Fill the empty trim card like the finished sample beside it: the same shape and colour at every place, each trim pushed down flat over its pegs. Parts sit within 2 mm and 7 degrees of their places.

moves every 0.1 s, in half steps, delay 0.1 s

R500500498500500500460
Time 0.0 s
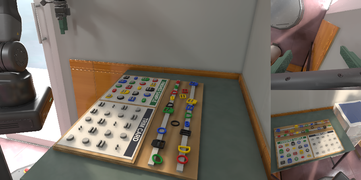C525 R400555557500600500485500599110e379454477

R513500491500500500460
R534502478500502500460
R565506461
R594512445500504500460
R611514436500506500460
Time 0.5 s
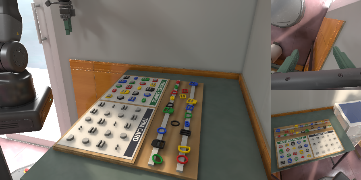C525 R411556551500600500487500599067e381453475

R613516436500506500500
R613518434500504498500
R613520434500504498500
R611520434500506498500
R611522436500506498500
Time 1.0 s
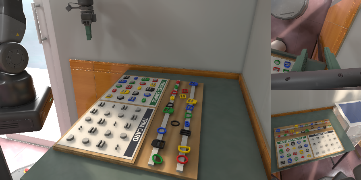C525 R442561533499600500492500600038e390453473

R613526436498506498500
R613528436
R611528436500504500500
R611528436500506500500
R611532436500506498500
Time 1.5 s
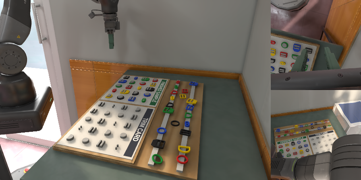C525 R472569516499600500497500600038e405457476

R611534436498504498500
R609534436498504498500
R609536438500506498500
R607538438500506498500
R607538438500506498500
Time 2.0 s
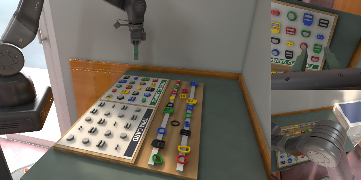C525 R503579498499600500502500600038e427467476

R607540440500504498500
R607542440498504498500
R607544440498506498500
R605544439500506498500
R590538446500504500500
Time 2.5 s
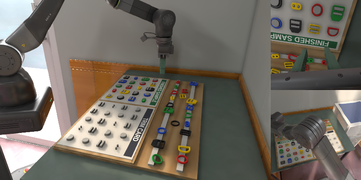C525 R532591481500600500507500600038e451483473

R567530461500502500500
R540518477500502498500
hold
hold
hold
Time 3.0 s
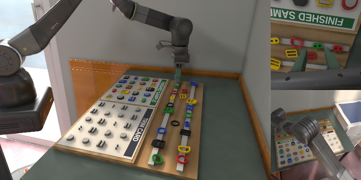C525 R545596474500600500509500600038e463496469

hold
hold
hold
hold
R498496500
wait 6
R498516502
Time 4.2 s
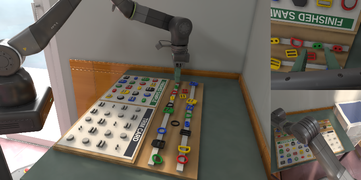C525 R545596474500600500509500600038e462496469

R500532504500498500500
R500536504
R500530502500498500500
R498522500
R498514500
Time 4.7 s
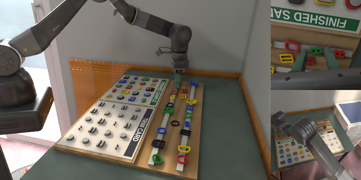C525 R545604475500600500507500600038e465499470

hold
R498500500
R498498500500500498481
hold
R498498500500500500500
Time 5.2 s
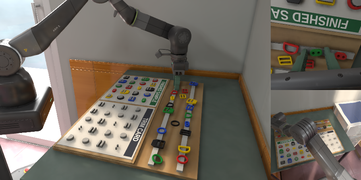C525 R545606475500600500507500600038e465500470

hold
hold
hold
R500498500500500500492
hold
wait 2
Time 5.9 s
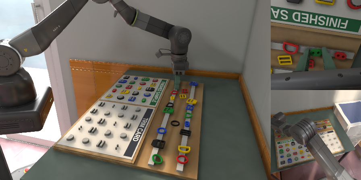C525 R545606475500600500507500600027e465500470

R498486498
R496474496
R485466481500502500500
R473466458
R457472429500504500500
R443484408500506500500
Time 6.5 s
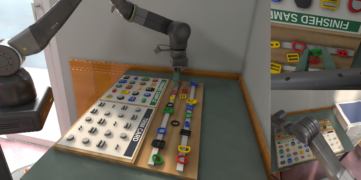C525 R543599470500600500508500600027e462495468

R437492397500508500500
R435498395500508500500
R435500397500506500500
R437498397500506502500
R437498397498508502500
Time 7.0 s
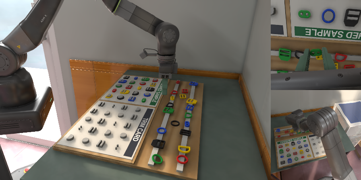C525 R526597443500600501514499599027e453482453

R437500397498508500500
R437498399500506500500
R437498399500506500500
R437498399498506500500
R437498397498506502500
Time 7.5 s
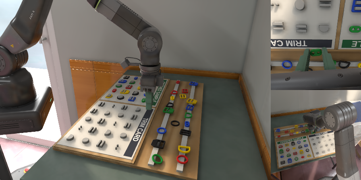C525 R509597415500600501521499598027e446475438

R437498397500508502500
R437500399500508500500
R437502399498506500500
R439506403498506500500
R452514420498506500500
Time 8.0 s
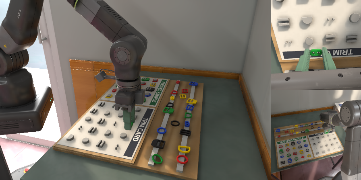C525 R492598386500600501527500596027e439473423

R464520445
R480514472
R492504493500502500500
hold
hold
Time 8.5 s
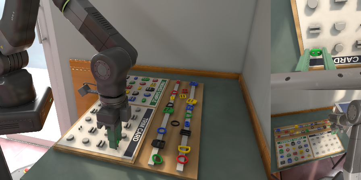C525 R484601373500600500530500595027e438474415

hold
hold
R500498502
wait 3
R498498502
hold
hold
R498504502
R500512502
R500514502
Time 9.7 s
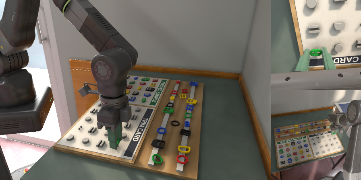C525 R484602373500600500531500595027e438475415

R498512502
R496512502
R498514502
R498508502
hold
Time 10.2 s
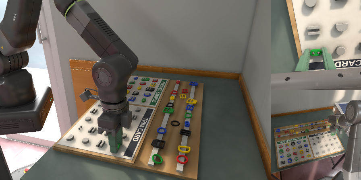C525 R484606373500600500531500595027e440477414

R498502502
hold
R498502502500500500510
R498500502500500500509
R498498502
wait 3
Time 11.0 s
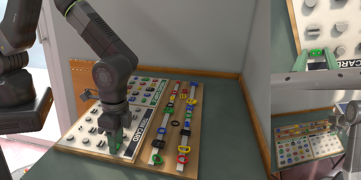C525 R484606373500600500531500595036e440477414

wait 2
R498484502
R502470504500500500505
R519460511
R540460523
R569470541
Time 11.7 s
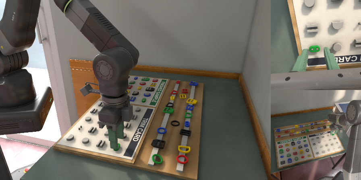C525 R486601374500600500531500595039e438474416

R594482555
R604494560
R600504557
R581512546
R558516534
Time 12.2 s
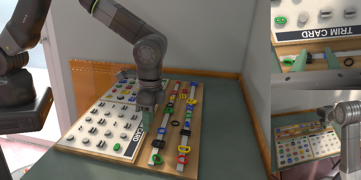C525 R511597388499600500531500595041e449480424

R529510518
hold
hold
hold
R500514500
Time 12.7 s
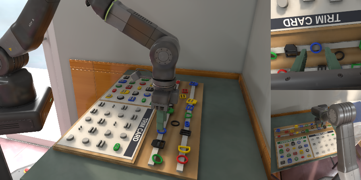C525 R519599392500600500531500595041e454485426

R500530500
R500528502
R498516502
R498506502
hold
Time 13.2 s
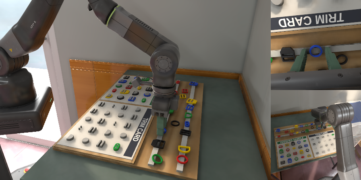C525 R519605392500600500531500595041e456487426

hold
R498498502498498500481
hold
hold
hold
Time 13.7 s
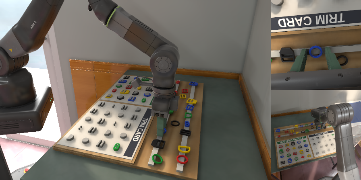C525 R519605392500600500530500595041e456487426

hold
hold
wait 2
R498486500
R494474500
R480466499
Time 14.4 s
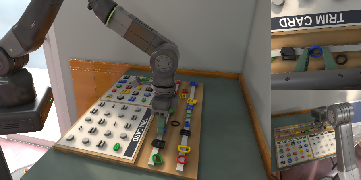C525 R519604392500600500530500595030e456487426

R460466495
R435474489
R415484486
R405496483
R407504485
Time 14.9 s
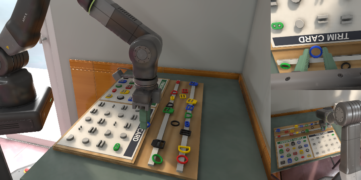C525 R503597389500600500530500595030e446477425

R425514489
R446520492
R470514496
R490502499500502500500
hold
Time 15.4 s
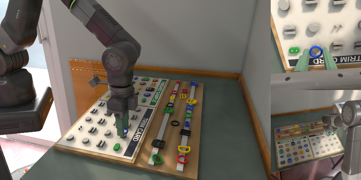C525 R488601386500600500530500595030e439473423

hold
R498506502
R498512502500498500500
R498514502
R498512500
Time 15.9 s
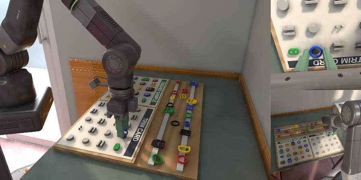C525 R488603386500600500530500595030e440474422

R498514500
R498512502
R498506502
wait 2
R498500502500500500510
R498498502500500500509
hold
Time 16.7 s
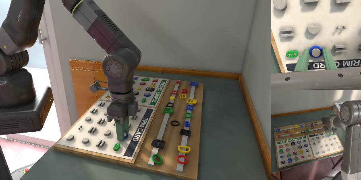C525 R488606386500600500530500595030e442475422

hold
hold
hold
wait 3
R498484502
R500472498500500500503
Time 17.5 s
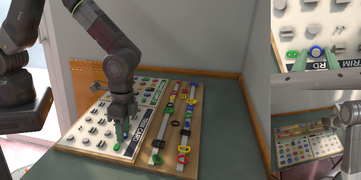C525 R488605386499600500530500595039e442475422

R513464487502500506500
R528464470503500512500
R548472447507500521500
R563482430510500529500
R572496425510500533500
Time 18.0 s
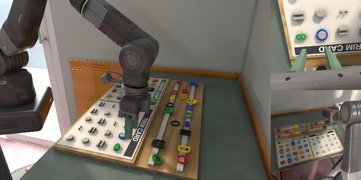C525 R497597377487599504530500595042e444478419

R569502427510500531500
R554510442508500525500
R537516459505500518500
R520510477
R504502494500500502500
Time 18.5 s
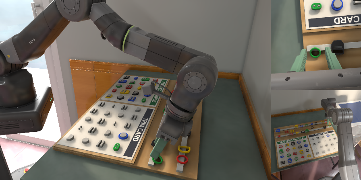C525 R512599361464593511530500595042e463507406

R498496502
hold
R500502502
R498518502
R498532500
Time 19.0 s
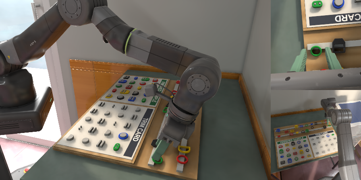C525 R512601361464593511530500595042e464511405

R498530500
R500518502
R498506502
hold
hold
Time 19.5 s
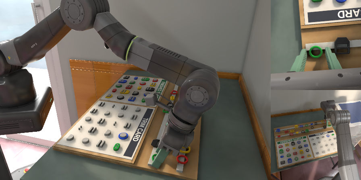C525 R512606361464593511530500595042e465513405

R498498502500502500480
hold
hold
hold
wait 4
R498482502
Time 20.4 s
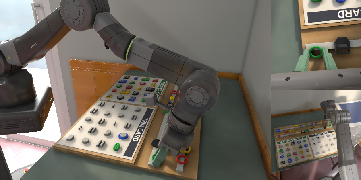C525 R512606361464593512531500595029e465513404

R496464504
R483458515498500496500
R464464531498500494500
R440474554497500490500
R423486571495500486500
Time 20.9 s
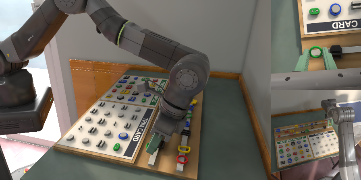C525 R507598365467594511531500595029e461503407

R414494578495500484500
R412498578495500486500
R412500576495500486500
R412498578497500486500
R410498578497500486500
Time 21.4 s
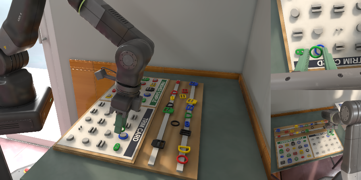C525 R484597386482598506531500595029e443476420

R410500578495500486500
R412502578495500486500
R416506574497500486500
R429516561497500488500
R449522542499500492500
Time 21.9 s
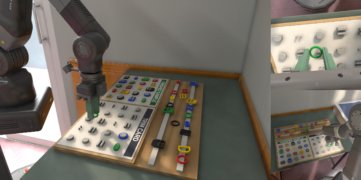C525 R461598407496600501531500595029e424462433

R474516522
hold
R498500502500500500500
hold
hold
